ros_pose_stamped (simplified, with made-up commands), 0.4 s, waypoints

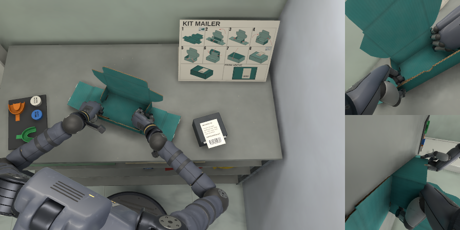R 549 12 34, 87 4 -50, -10 99 -8, 0, tips 21 35 105, 19 49 109, 7 45 63, -10 42 56, -22 42 50. L 466 200 51, 4 1 -100, -100 3 -4, 0, tips 11 -40 120, 22 -56 122, 6 -55 121, -10 -40 59, -21 -40 53. Base. Camera 79 -228 1314, 35 8 -93, 26 -97 1
right_pose: {position: {x: 0.5487, y: 0.0123, z: 0.0340}, orientation: {x: -0.062, y: 0.863, z: -0.012, w: 0.501}}
right_gripper: {position: 0.0000}
right_thumb: {thumb_x: 0.0213, thumb_y: 0.0353, thumb_z: 0.1054}
right_index: {index_x: 0.0193, index_y: 0.0494, index_z: 0.1088}
right_middle: {middle_x: 0.0066, middle_y: 0.0453, middle_z: 0.0626}
right_ring: {ring_x: -0.0100, ring_y: 0.0425, ring_z: 0.0557}
right_little: {little_x: -0.0219, little_y: 0.0420, little_z: 0.0505}
left_pose: {position: {x: 0.4659, y: 0.1997, z: 0.0508}, orientation: {x: -0.698, y: 0.716, z: -0.011, w: 0.018}}
left_gripper: {position: 0.0000}
left_thumb: {thumb_x: 0.0106, thumb_y: -0.0402, thumb_z: 0.1204}
left_index: {index_x: 0.0221, index_y: -0.0556, index_z: 0.1224}
left_middle: {middle_x: 0.0061, middle_y: -0.0546, middle_z: 0.1206}
left_ring: {ring_x: -0.0098, ring_y: -0.0403, ring_z: 0.0587}
left_little: {little_x: -0.0214, little_y: -0.0403, little_z: 0.0531}
base: {forward: 0.0000, left: 0.0000, turn_left: 0.000}

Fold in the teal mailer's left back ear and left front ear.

right_pose: {position: {x: 0.5493, y: 0.0111, z: 0.0202}, orientation: {x: -0.065, y: 0.857, z: -0.010, w: 0.511}}
right_thumb: {thumb_x: 0.0200, thumb_y: 0.0533, thumb_z: 0.0946}
right_index: {index_x: 0.0241, index_y: 0.0292, index_z: 0.0904}
right_middle: {middle_x: 0.0066, middle_y: 0.0445, middle_z: 0.0629}
right_ring: {ring_x: -0.0103, ring_y: 0.0419, ring_z: 0.0560}
right_little: {little_x: -0.0210, little_y: 0.0407, little_z: 0.0516}
left_pose: {position: {x: 0.4612, y: 0.1835, z: 0.0496}, orientation: {x: -0.695, y: 0.719, z: -0.014, w: 0.013}}
left_thumb: {thumb_x: 0.0194, thumb_y: -0.0697, thumb_z: 0.1058}
left_index: {index_x: 0.0204, index_y: -0.0412, index_z: 0.1172}
left_middle: {middle_x: 0.0049, middle_y: -0.0419, middle_z: 0.1162}
left_ring: {ring_x: -0.0098, ring_y: -0.0413, ring_z: 0.0564}
left_little: {little_x: -0.0214, little_y: -0.0413, little_z: 0.0511}
base: {forward: -0.0001, left: 0.0000, turn_left: -0.001}
